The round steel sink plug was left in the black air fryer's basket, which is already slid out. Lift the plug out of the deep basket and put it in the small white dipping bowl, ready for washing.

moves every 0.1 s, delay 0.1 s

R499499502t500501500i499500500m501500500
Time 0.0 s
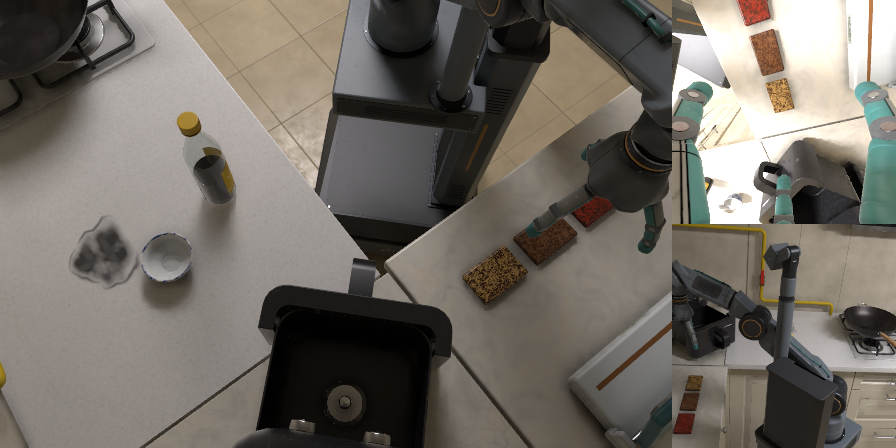C568 R585670326500600500483500401142t500418647i571541647m429541647e561639394

R495499500499501500500t500512500i490494500m510494500
R489498496499502499500
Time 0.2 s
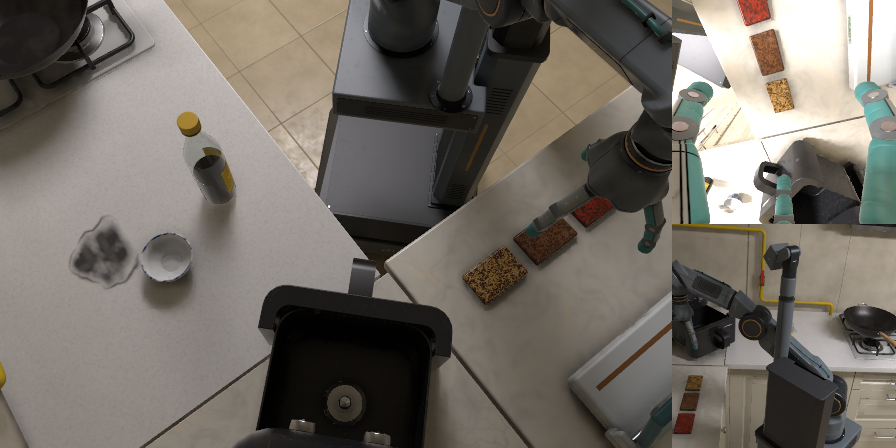C568 R584670325500600500483500401140t500422647i567539647m433539647e561639394

R479496491498504499500t500510499i491495499m509495499
R470495486496507498500t500507499i491495499m509495499
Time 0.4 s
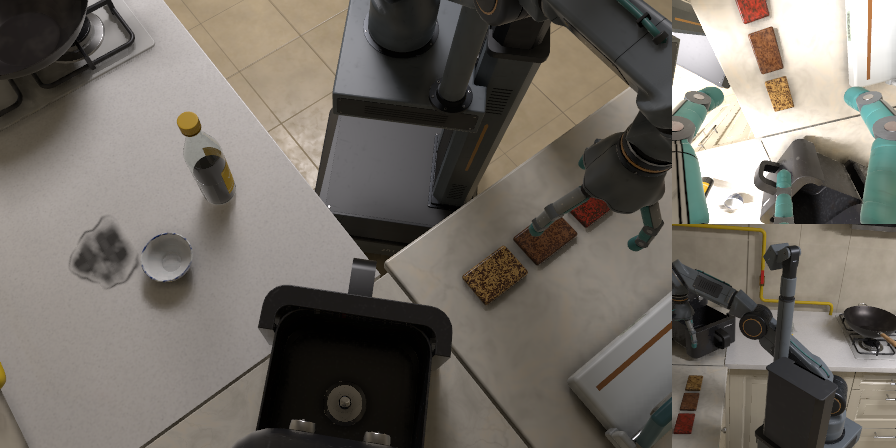C568 R582670324500600499481499402123t500430647i560535647m440535647e559640393

R463493484494510498500t500506500i490495500m510495500
R458490484493512497500t500505500i490494500m510494500
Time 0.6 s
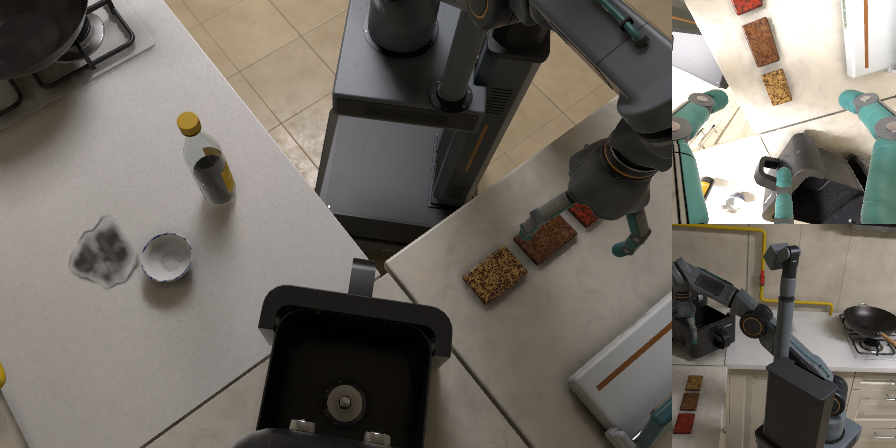C568 R576669321501600496476496403111t500435646i554531646m446531646e556638393

R457489484492514496500t500506500i489494500m511494500
R458490485491514496500t500507500i490494500m510494500
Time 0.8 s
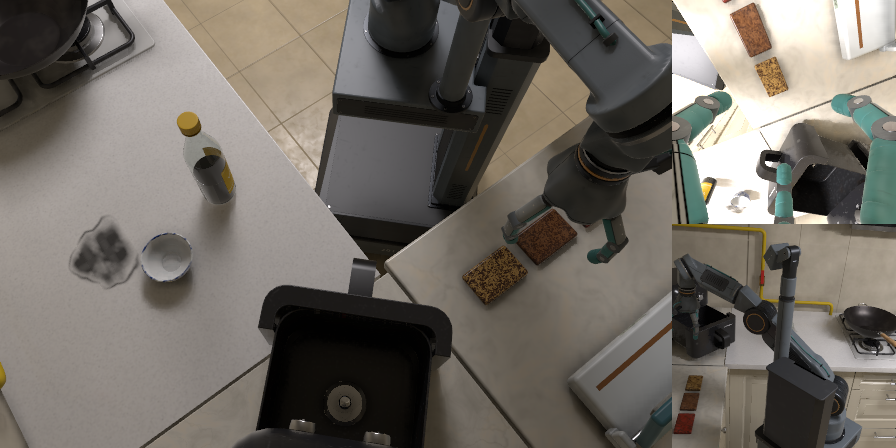C568 R568667318503600491468493406099t500438646i548528647m452528647e551636394

R460491486491514496500t500508500i490494500m510494500
R462492486491515497500t500509500i490494500m510494500
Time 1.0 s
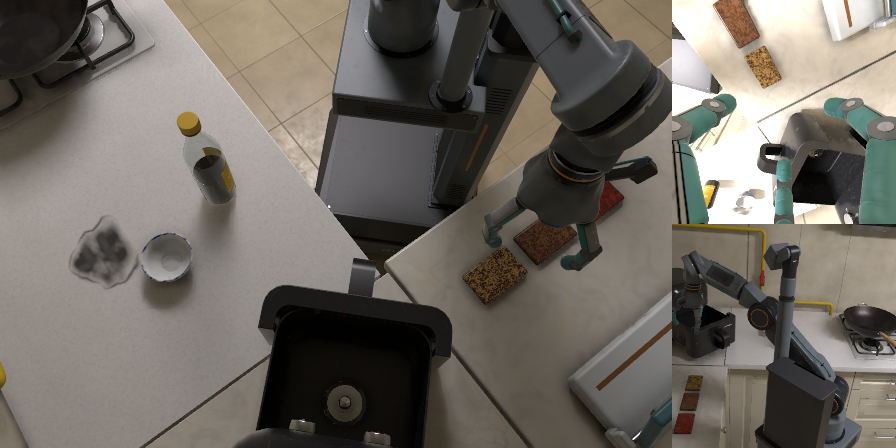C568 R561666315504599486460488409087t500443647i542524647m458524647e547633396

R462493485491515497500t500509500i490494500m510494500
R462494486491515497500t500509500i496497500m504497500
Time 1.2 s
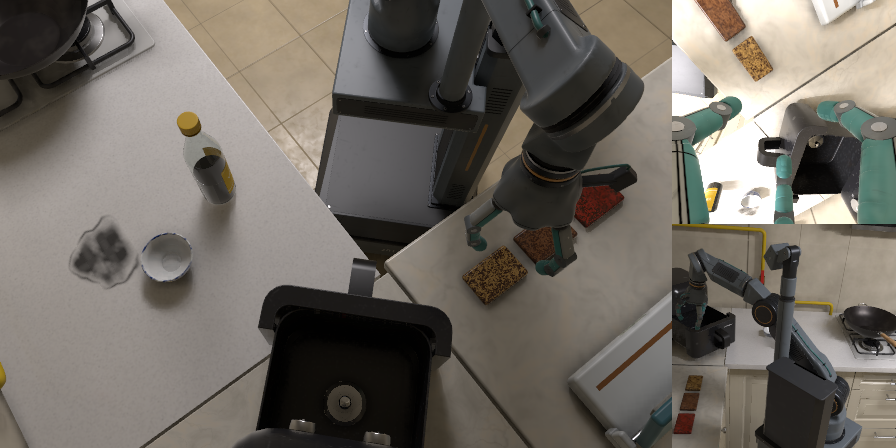C568 R555665312504598480451485414073t500449646i536521647m464521647e544631398

R462495486491514496500t500511500i496498500m504498500
R463496485491514496500t500508500i499500500m501500500
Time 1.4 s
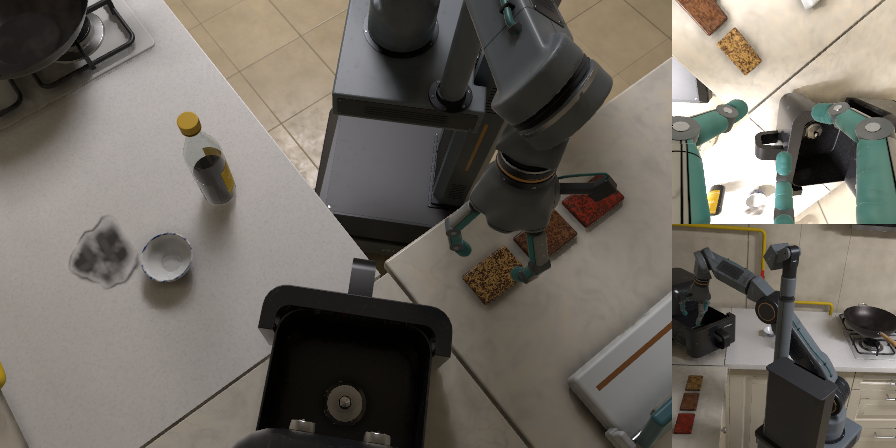C568 R548664309505597475444482420066t500455647i534520647m466520647e540629399

R462498484491515496500t500507499i488493497m512493497
R461500483491515497500t500505500i499499500m501499500
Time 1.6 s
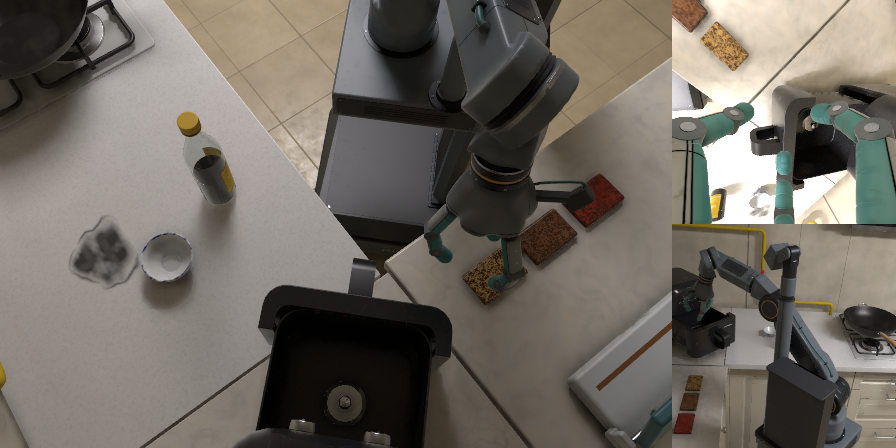C568 R541664306505595469436479426058t500460646i531518646m469518646e537628400

R459502482492515497500t500510498i488493497m511493497
R458504480492514497500t500501500i504502501m496503501
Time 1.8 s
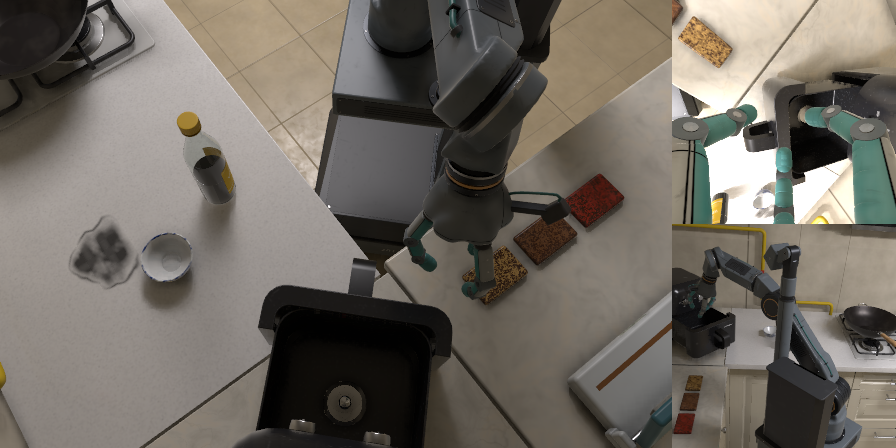C568 R534664303503593464429477433050t500464646i527516646m472516646e534628400

R458508479493512497500
R459511478493510498500
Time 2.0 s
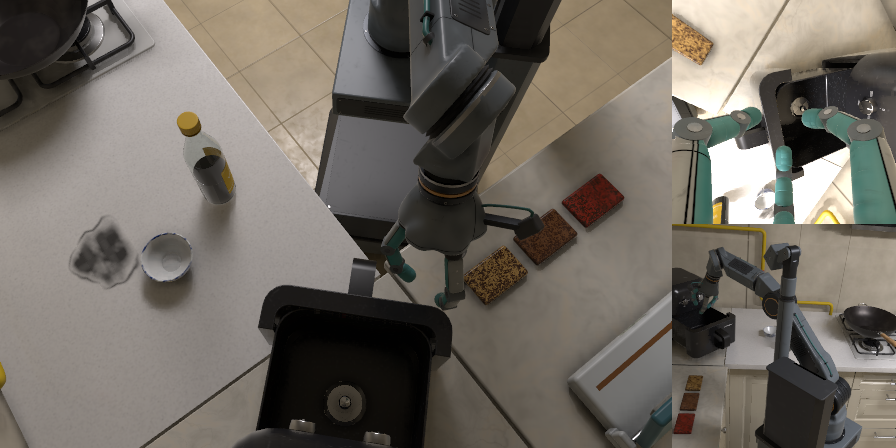C568 R527665299502592460424476440052t500464646i529516646m471517646e531630399

R462515478495507499500t500499501
R465519477497504499500
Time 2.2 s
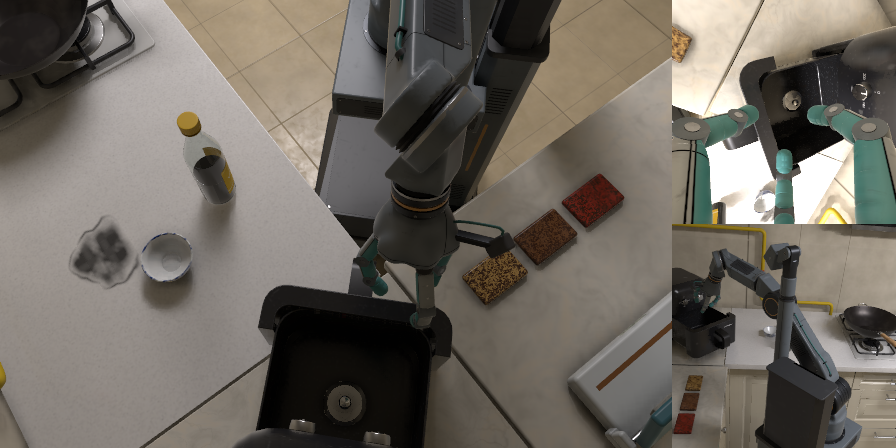C568 R520668294501590457421474445057t500463646i531518646m469519646e528632397

R469524477i501501500m499500500
R474527478
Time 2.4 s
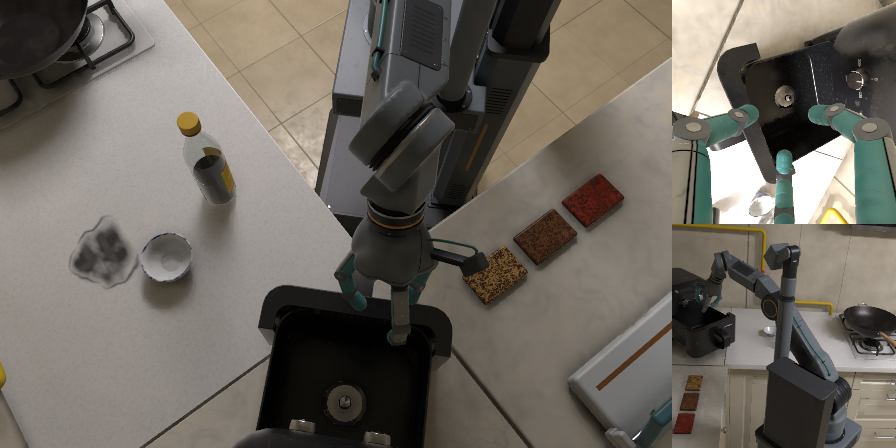C568 R514672290501590457420475446057t500463647i531518646m469519646e525638392

R479528481
R484529483
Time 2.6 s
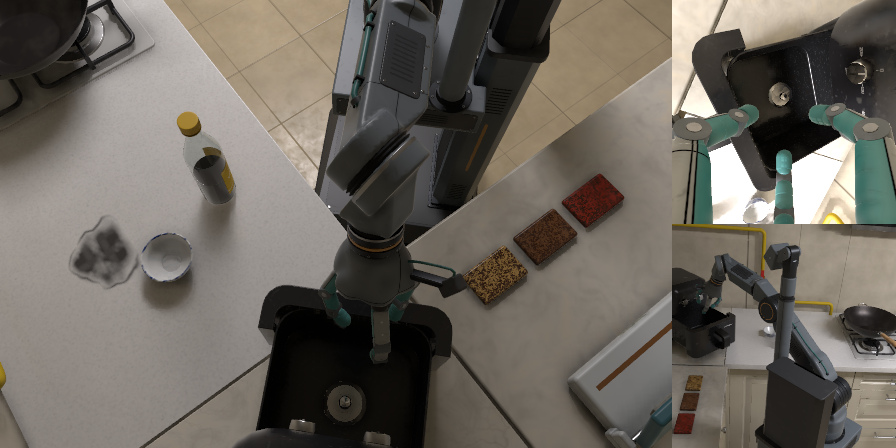C568 R510677286501590457420475446058t500463647i532519646m468519646e523643388

R488529484
R491528486
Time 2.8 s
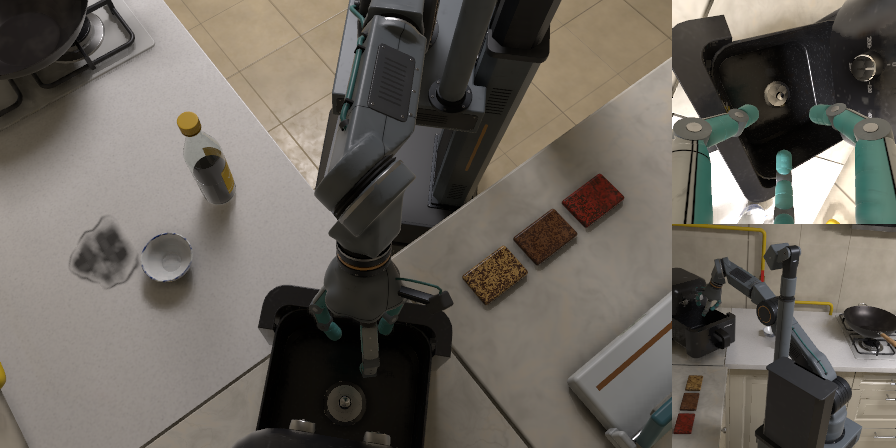C568 R508682283501590457420475446058t500463647i532519646m468519646e521648385

R495524489
R497519493
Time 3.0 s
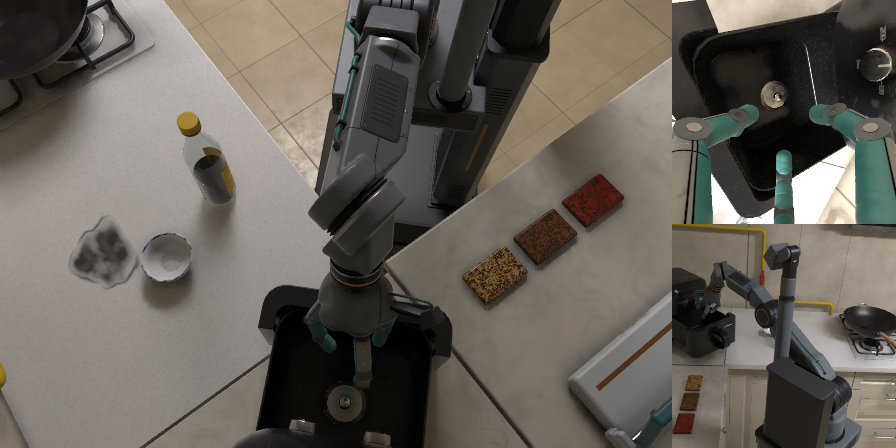C568 R507687281501590457420475446058t500463647i532519646m468519646e521651383

R499512496
hold
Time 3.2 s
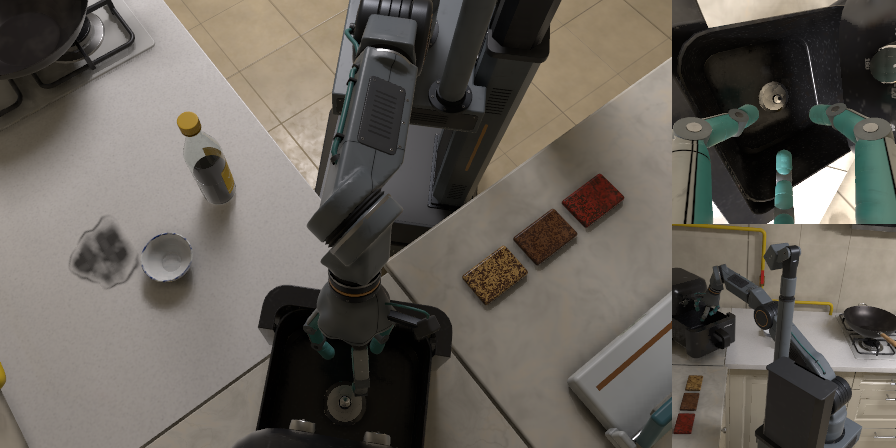C568 R507690280501590456420475446058t500463647i532519646m468519646e520652383

hold
hold
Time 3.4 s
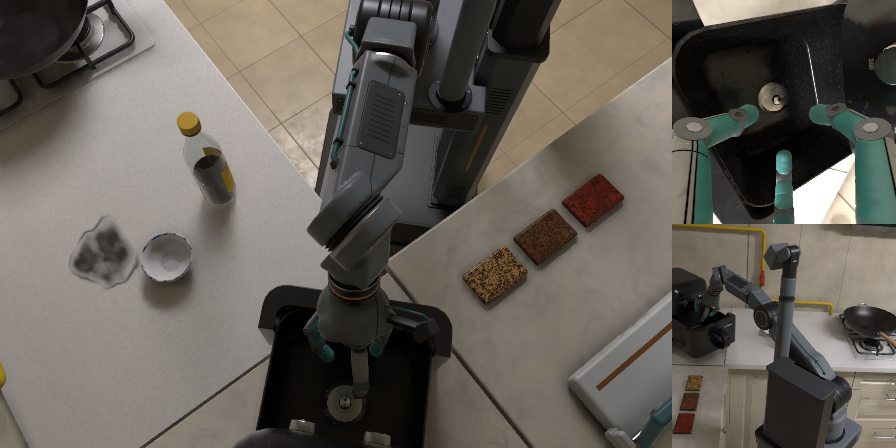C568 R507691279501590456420474446058t500463647i532519646m468519646e520652383

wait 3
R499498503
hold
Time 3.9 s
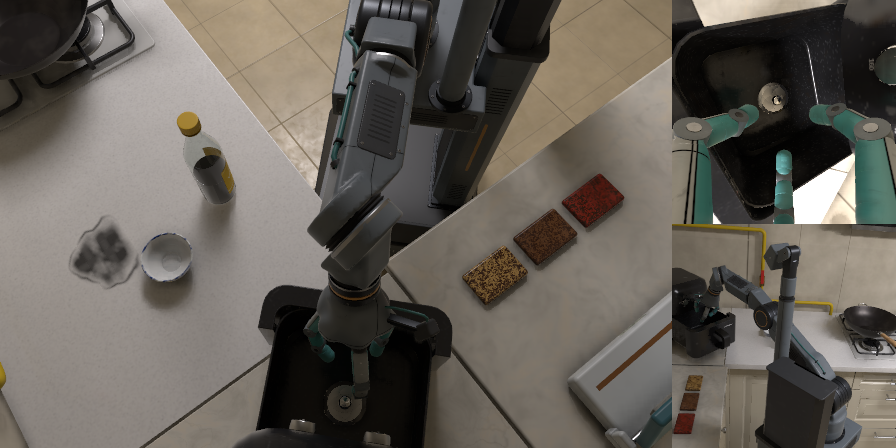C568 R507691280501590456420474446058t500463647i532519646m468519646e520652383

hold
hold
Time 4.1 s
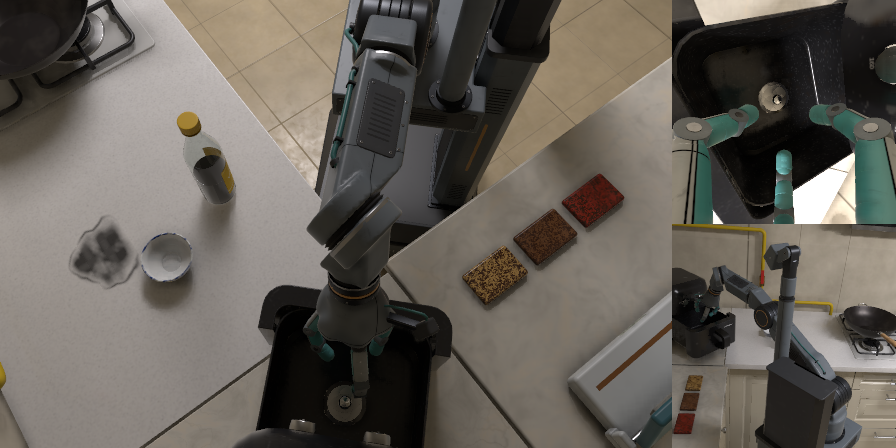C568 R506690280501590456420474446058t500463647i532519646m468519646e520651383

Rt500501500i499500500m501500500
R499504499t500512500i490494500m510494500
R498510497t500512500
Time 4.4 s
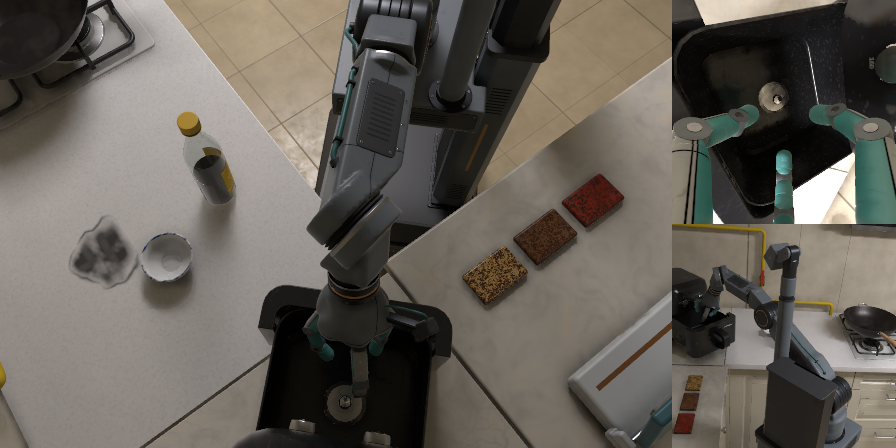C568 R506691280501590456420474446052t500467647i530517646m470517646e520652383

R496519493t500505500i496497500m504497500
R495524492t500508497i490494496m510494496
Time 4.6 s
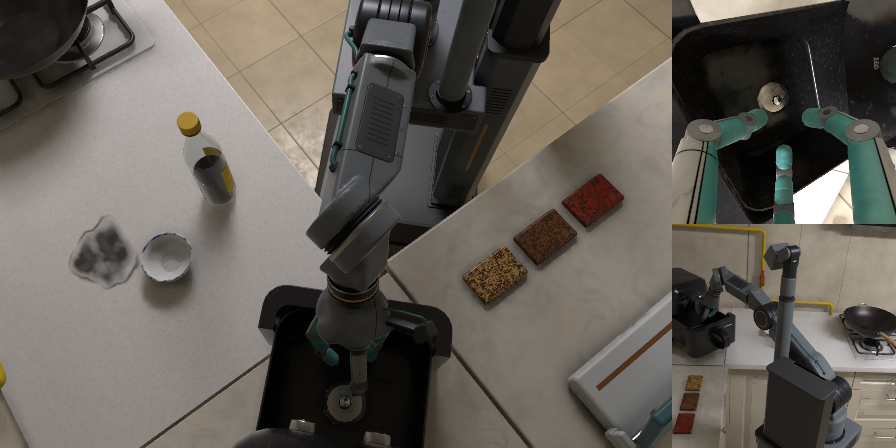C568 R506694278501590456420474446038t500474647i524514646m476514646e520654382

R494526491t500502500i497498500m503498500
R495525492t500509497i490494496m510494496
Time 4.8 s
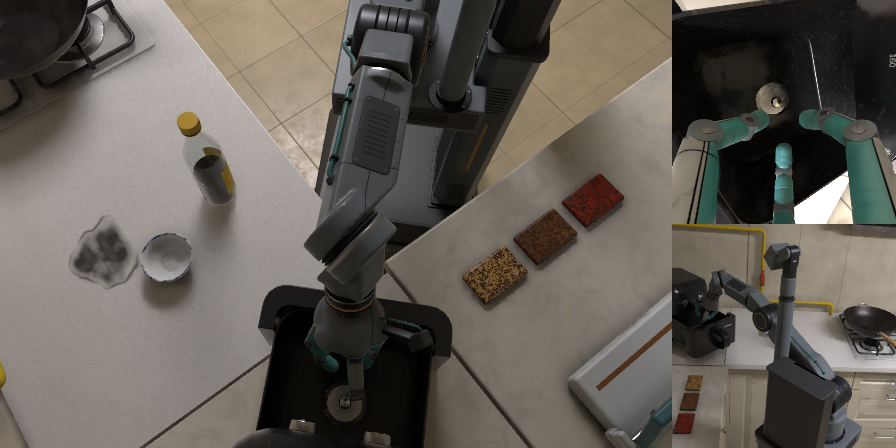C568 R505698277501590456420475446029t500477645i519511645m481511645e519657380

R496524493t500517493i480489490m520489490
R497523493t500503499i496498499m504498499
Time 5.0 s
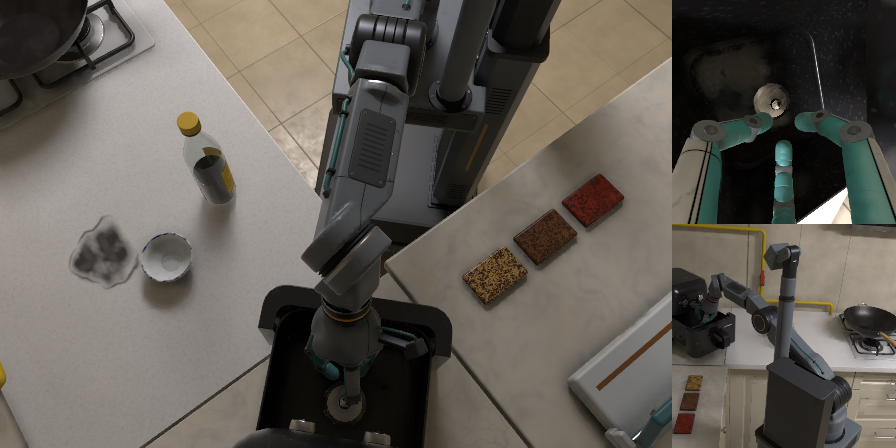C568 R504703275501590456420475446013t500485643i512507642m488507642e519660379

R498521494t500491504i509505505m491505505
R499520494t500488505
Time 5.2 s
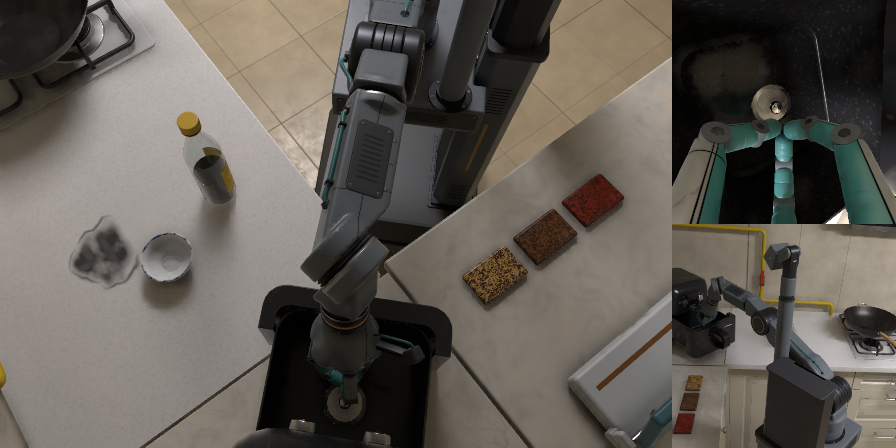C568 R504707274501590456420475446015t500482644i513507643m487507643e519662378

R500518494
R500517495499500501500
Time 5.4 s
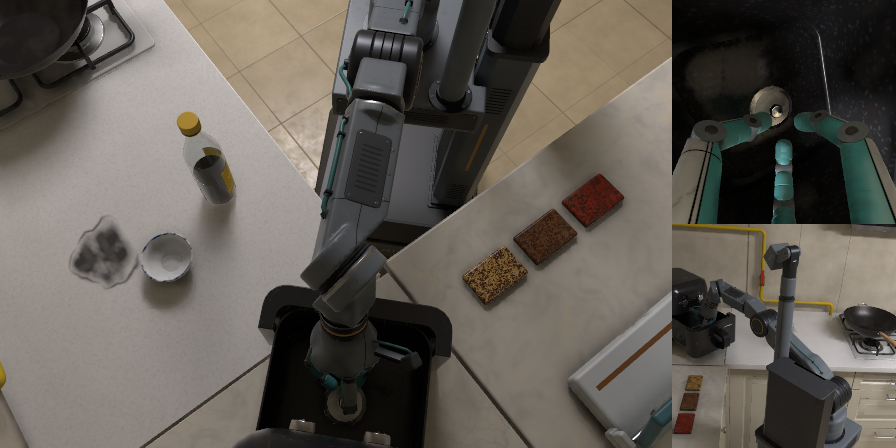C568 R504711272501590456420475446030t500477646i520511646m480511646e518665377

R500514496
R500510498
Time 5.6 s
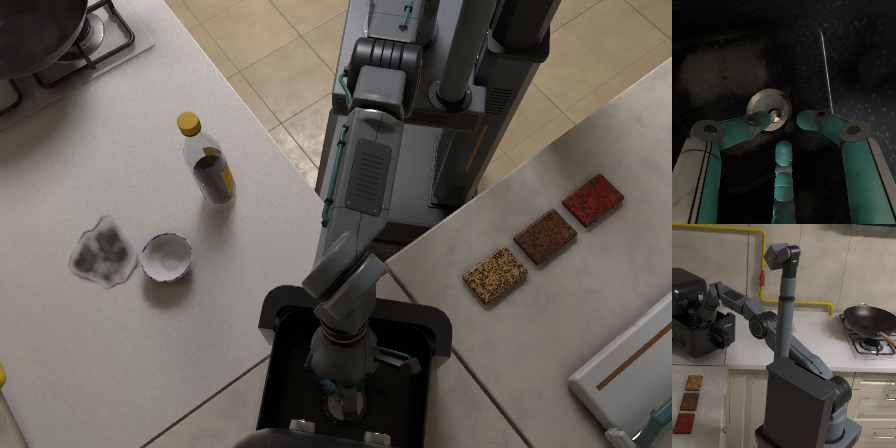C568 R504714271500590456420474446031t500476646i521512647m479512647e519666376

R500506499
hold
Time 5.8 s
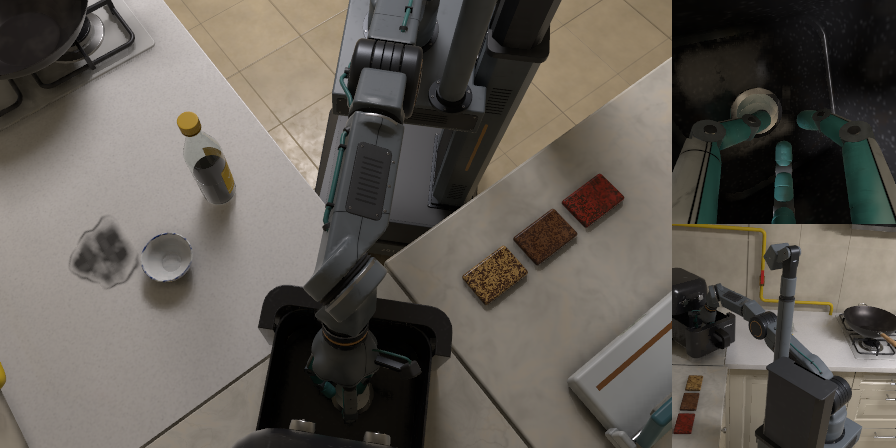C568 R504715271500590456420474446032t500476646i521512647m479512647e519667376

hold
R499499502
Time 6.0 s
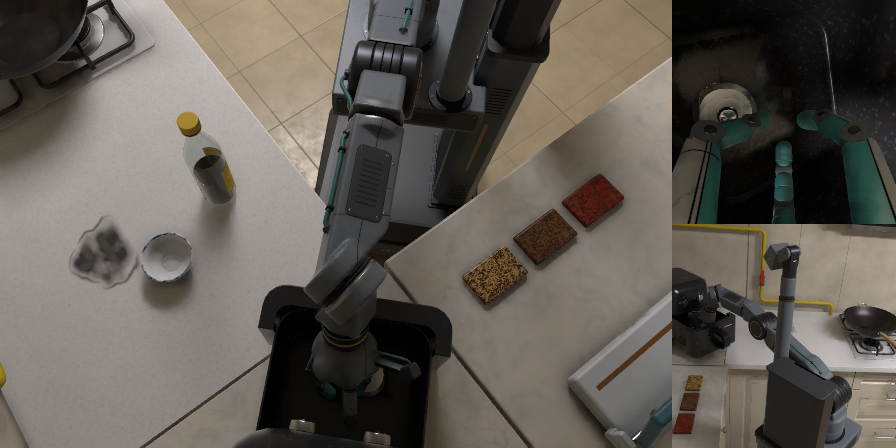C568 R504715271500590456420473446032t500476646i521512647m479512647e519667376

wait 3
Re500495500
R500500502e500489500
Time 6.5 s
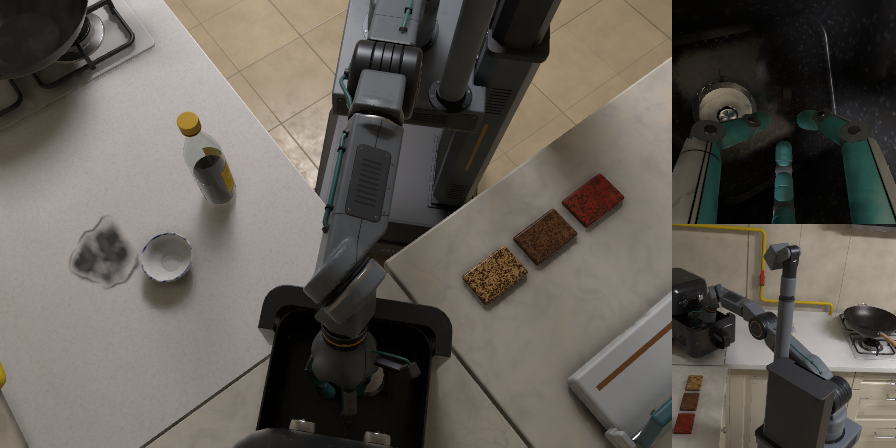C568 R504715271500590456420473446032t500476646i521512647m479512647e519667376

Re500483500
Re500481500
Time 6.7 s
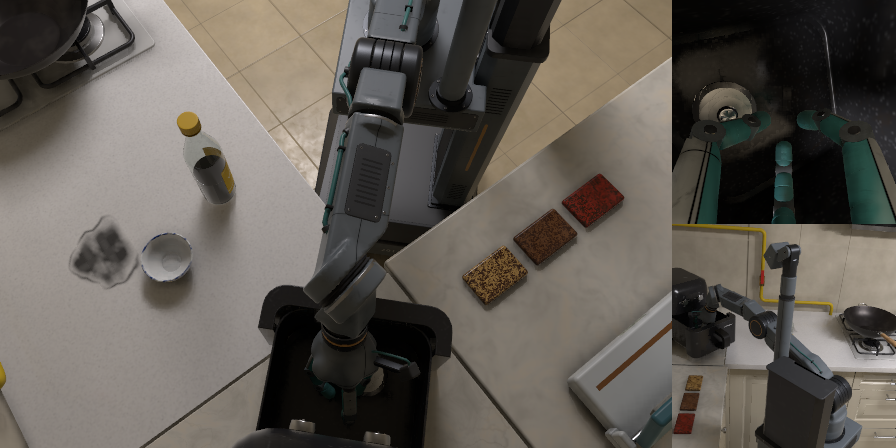C568 R504715271500590456420474446032t500476646i521512647m479512647e519664376

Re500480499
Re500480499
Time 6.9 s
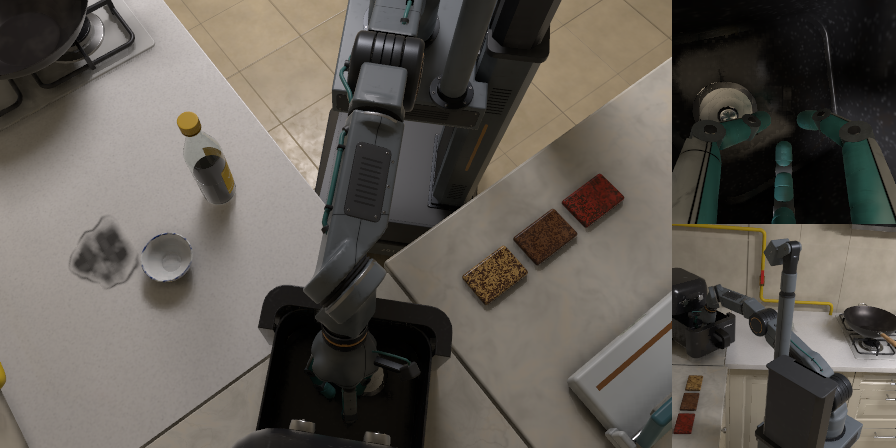C568 R504716271500590456420474446032t500476646i521512647m479512647e519660376

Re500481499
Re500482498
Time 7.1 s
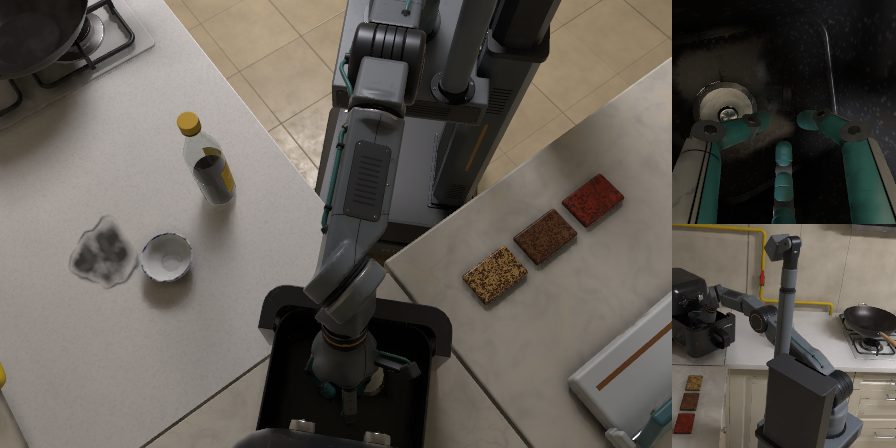C568 R504716271500590456420474446032t500476646i521512647m479512647e519656376

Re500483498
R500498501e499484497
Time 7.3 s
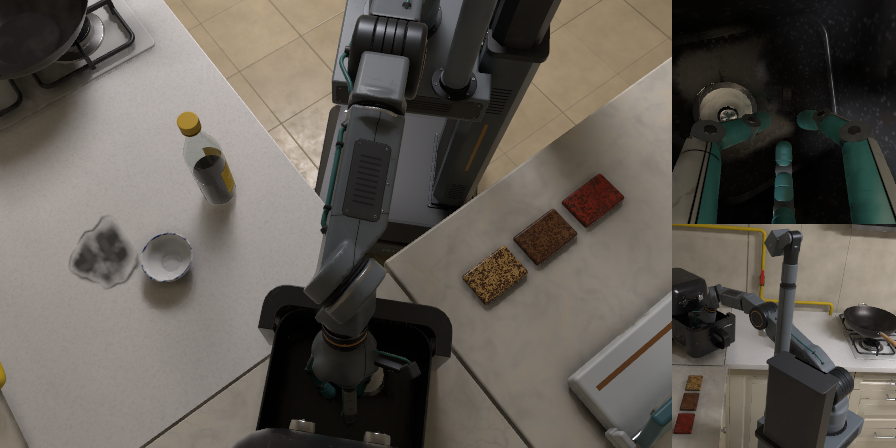C568 R504716271500590456420473446032t500476646i521512647m479512647e519653376

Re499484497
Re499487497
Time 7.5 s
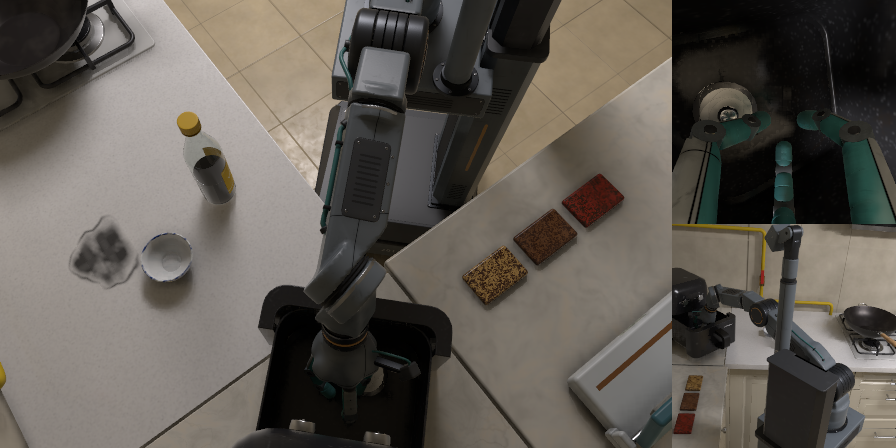C568 R504715271500590456420474446032t500476646i521512647m479512647e519650376

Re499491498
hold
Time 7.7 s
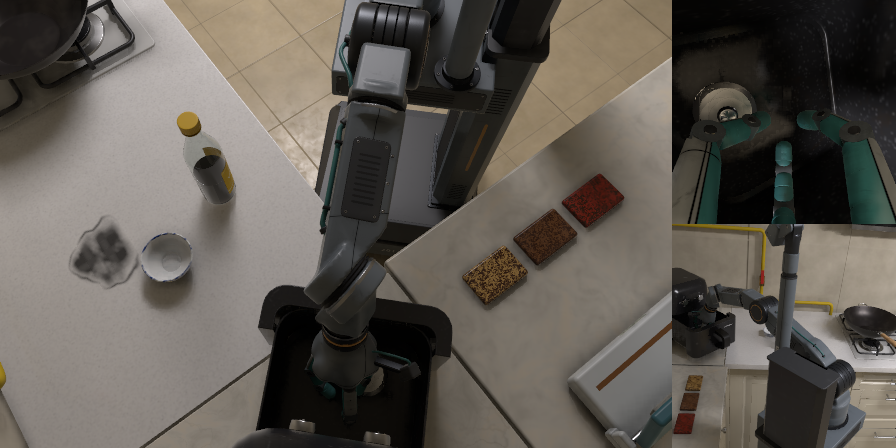C568 R504715271500590456420474446032t500476646i521512647m479512647e519647375

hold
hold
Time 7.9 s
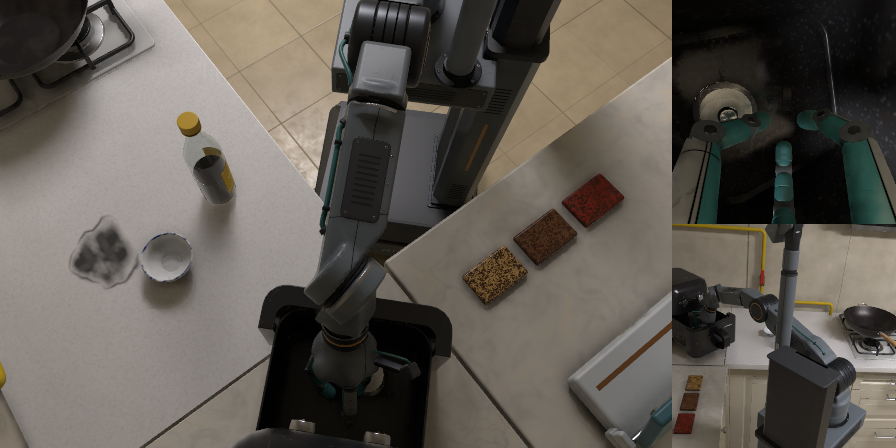C568 R504716271500590456420474446032t500476646i521512647m479512647e519647375

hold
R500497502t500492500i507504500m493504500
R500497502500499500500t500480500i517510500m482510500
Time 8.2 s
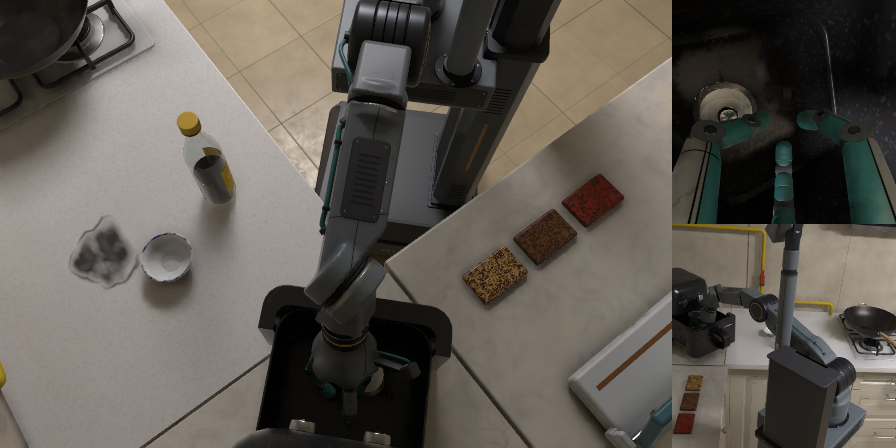C568 R504716271500590456420474446032t500476647i521512647m479512647e519647375

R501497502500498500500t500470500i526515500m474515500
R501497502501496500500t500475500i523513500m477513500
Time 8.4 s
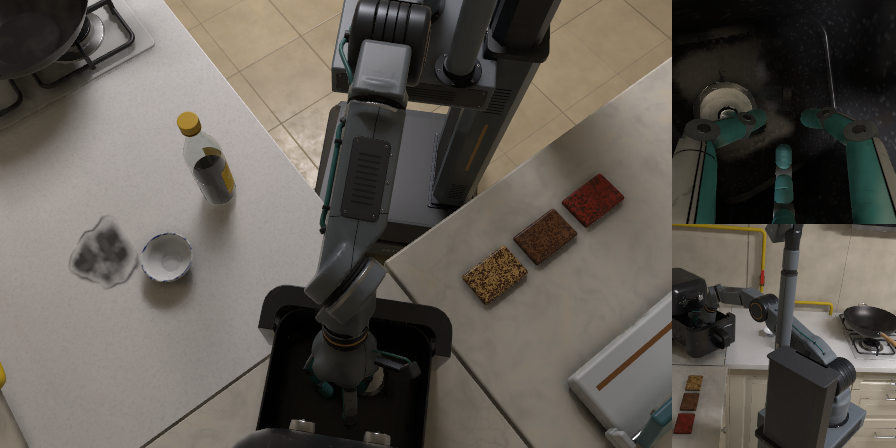C568 R504715271500590456420473446057t500462647i531518647m469518647e519647375

R502497503501495500500
R502497503501495500500
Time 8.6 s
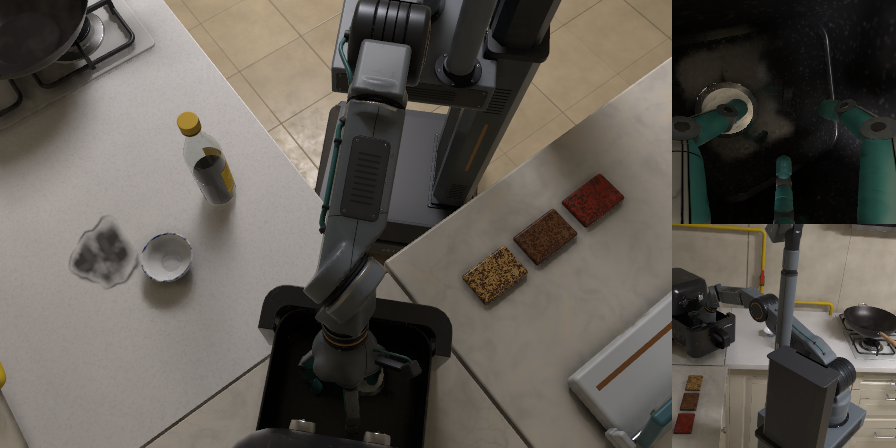C568 R504715271501590456422474444092t500445647i546526647m454526647e518647375

R502497503501494500500
R502497503501493501500
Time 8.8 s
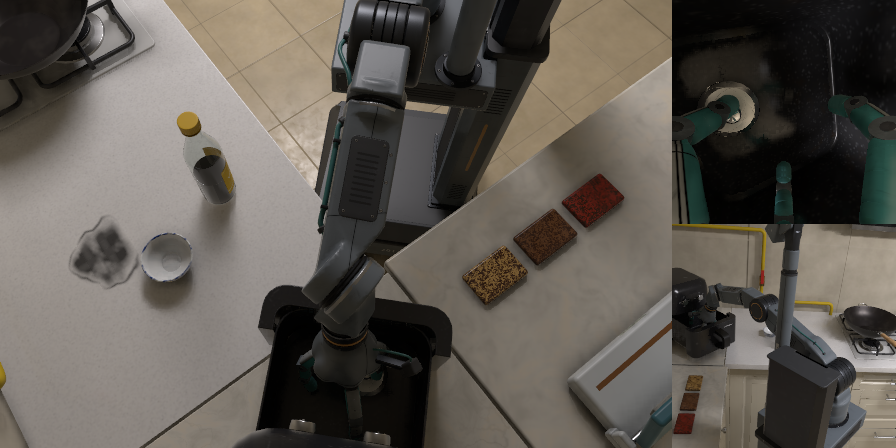C568 R505715271503590457423474441098t500443647i549528647m450528647e518647375

R502498503501492501500
R502498503501491501500
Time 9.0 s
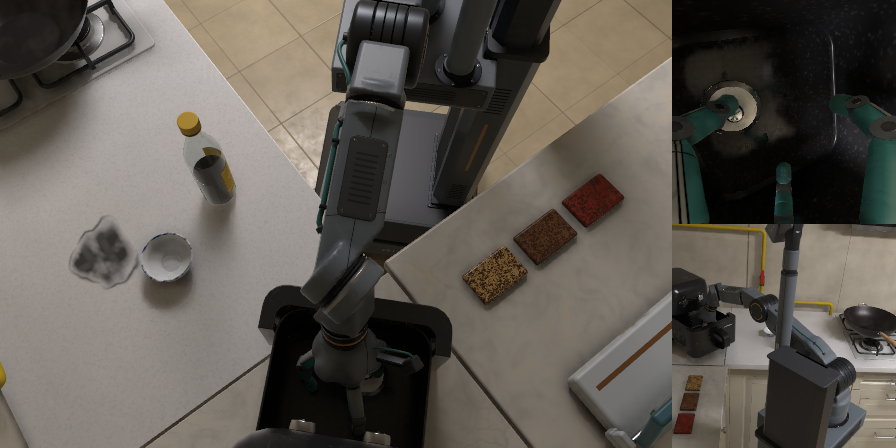C568 R505714272504591458426474437099t500442647i550528647m450528647e518648375

R502498503501491500500
R502498503502491500500
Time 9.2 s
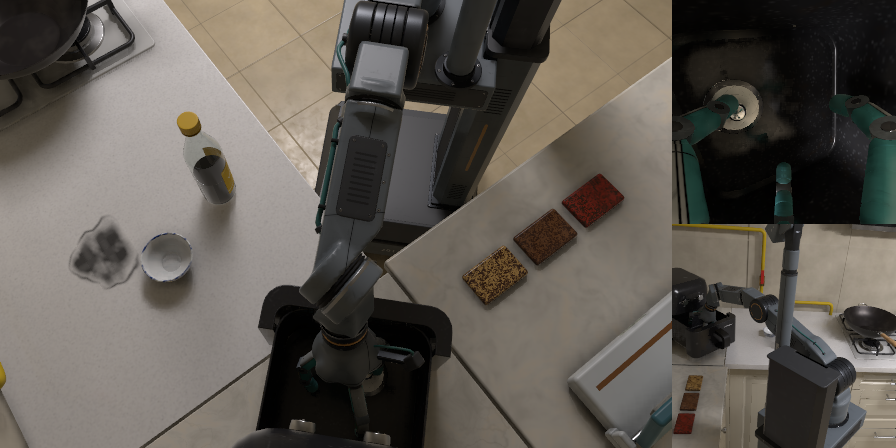C568 R506714272506591459430474433099t500442647i550528647m450528647e518649375

R502498503502491501500
R502499503502491501500
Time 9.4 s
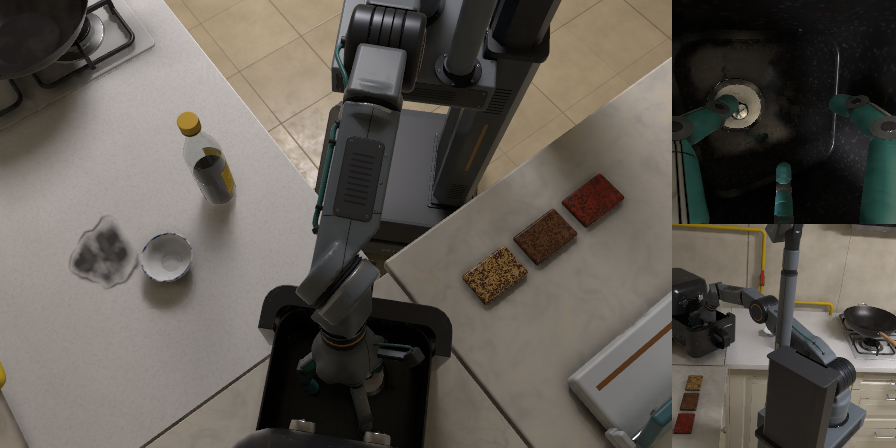C568 R506714272508591460434475429099t500442647i550528647m450528647e517651374

R502498503501491501500
R502499503501492500500
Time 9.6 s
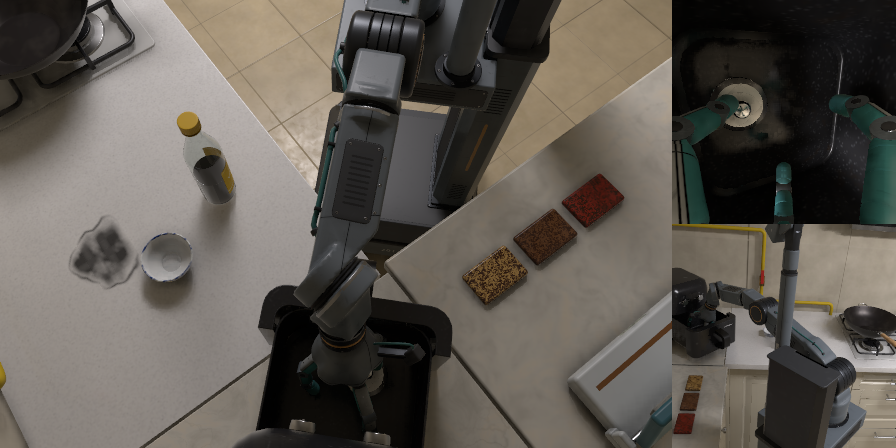C568 R507714272509592462438475425099t500442647i550528647m450528647e517652374

R501499503501493500500
R501499503501494500500
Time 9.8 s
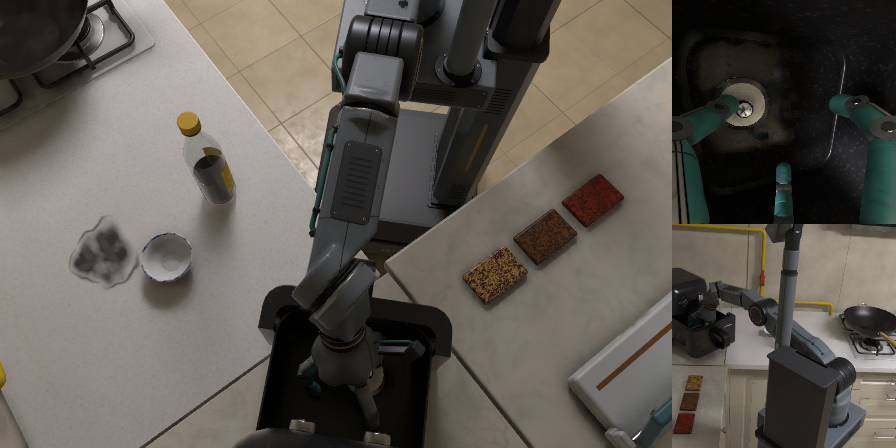C568 R507714273511592463442476422099t500442647i550528647m450528647e516654373

R501499503501494501500
R502499502
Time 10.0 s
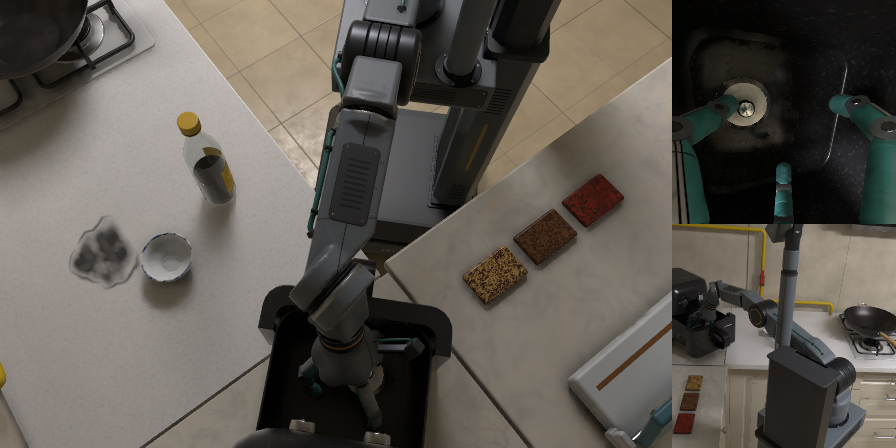C568 R507714273512592464445476420099t500442647i550528647m450528647e516656373

R502500502500496500500
R502500502500497500500
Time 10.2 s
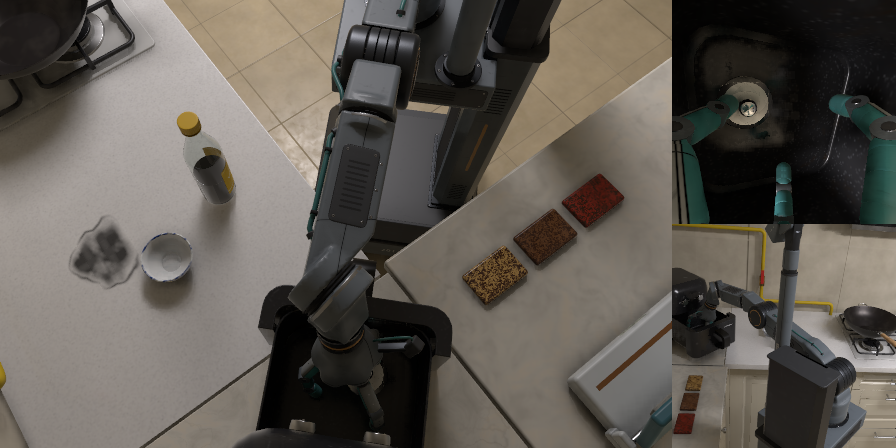C568 R508714273512593464447476419099t500442647i550528647m450528647e516657373

hold
hold
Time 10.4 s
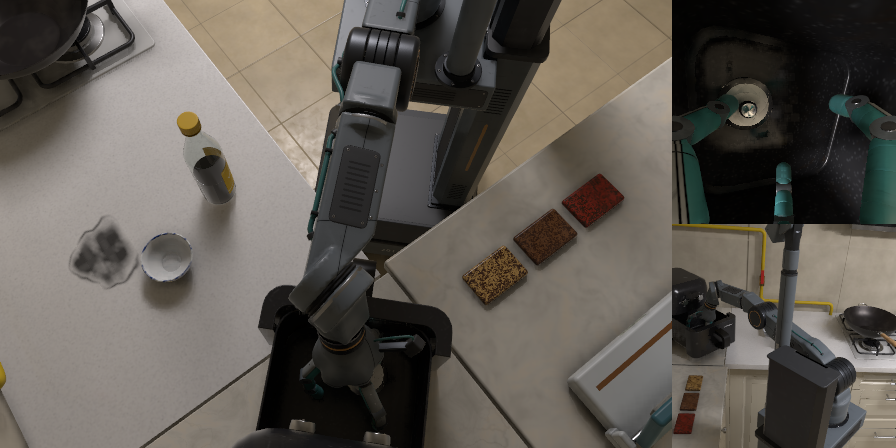C568 R508714273513593465449476418099t500442647i550528647m450528647e516657373

hold
R500501502
